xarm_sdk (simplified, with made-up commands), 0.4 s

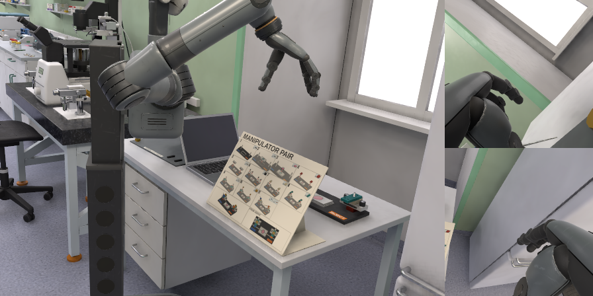R 338 -448 531, 0 1 -100, 98 -19 0, 96, tips 17 -13 122, 29 106 123, 6 107 125, -18 107 121. L 320 828 56, 46 59 -67, -61 -34 -72, 48, tips 17 -3 123, 28 -91 125, 6 -44 75, -13 -40 66. Base. Camera -29 -1469 715, 20 93 -31, 98 -19 7
right.set_servo_cartesian([338.1, -447.9, 530.8, -179.9, -0.3, 79.1])
right.set_gripper_position(850)
right.move_thumb(16.9, -12.7, 121.9)
right.move_index(29.1, 106.0, 123.5)
right.move_middle(5.6, 107.0, 124.6)
right.move_ring(-18.0, 106.8, 121.1)
left.set_servo_cartesian([320.1, 828.2, 56.0, -132.9, 11.6, -48.6])
left.set_gripper_position(427)
left.move_thumb(16.9, -2.6, 123.4)
left.move_index(27.6, -90.6, 124.9)
left.move_middle(5.6, -43.9, 74.7)
left.move_ring(-13.1, -40.4, 66.5)
base.move(0.0, 0.0, 0.0)

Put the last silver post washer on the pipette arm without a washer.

right.set_servo_cartesian([338.4, -447.8, 530.8, -179.8, -0.3, 79.1])
right.move_thumb(16.8, -12.7, 121.9)
right.move_index(29.1, 105.9, 123.5)
left.set_servo_cartesian([311.3, 822.8, 53.2, -132.9, 11.6, -48.6])
left.set_gripper_position(434)
left.move_thumb(17.0, -2.2, 123.6)
left.move_index(28.1, -90.0, 124.7)
left.move_middle(5.6, -43.7, 74.0)
left.move_ring(-13.1, -40.4, 66.6)
